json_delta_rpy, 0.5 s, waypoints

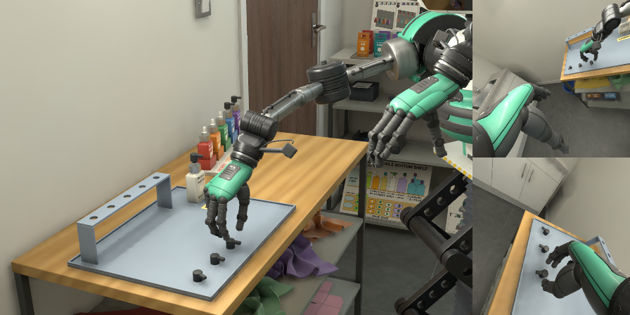R 637 125 49, 0 0 -100, 82 57 0, 31, tips 15 24 124, 24 70 126, 6 69 125, -10 40 66, -21 39 60. L 370 363 274, 0 0 -100, -100 0 0, 96, tips 15 12 123, 21 -106 124, 4 -106 125, -13 -107 122, -28 -104 102. Base. Camera 797 1288 636, -14 -93 -34, -99 16 -3

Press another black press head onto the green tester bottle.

{"right": {"position": {"x": 0.5, "y": -0.2, "z": -19.0}, "rotation": {"roll": 0.0, "pitch": -0.1, "yaw": 0.0}, "thumb": {"thumb_x": -0.1, "thumb_y": 0.1, "thumb_z": 0.0}, "index": {"index_x": 0.0, "index_y": 0.2, "index_z": 0.0}, "middle": {"middle_x": 0.0, "middle_y": -0.5, "middle_z": 0.1}, "ring": {"ring_x": -0.1, "ring_y": -0.4, "ring_z": -0.5}, "little": {"little_x": 0.3, "little_y": -0.1, "little_z": 0.0}}, "left": {"position": {"x": -0.1, "y": 0.1, "z": 0.0}}, "base": {"forward": -0.1, "left": -0.1, "turn_left": 0.0}}
